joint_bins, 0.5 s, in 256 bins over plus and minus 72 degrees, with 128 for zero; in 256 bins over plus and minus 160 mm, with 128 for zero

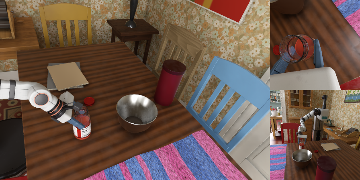R joints -20 57 91 36 -36 -148, 418 -504 108, 58 -19 -79, -31 -95 0, 74. Torso joints 830. Camera 314 -978 719, 45 63 -63, 87 -47 15

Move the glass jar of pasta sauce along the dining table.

129 128 127 129 129 127 254 128
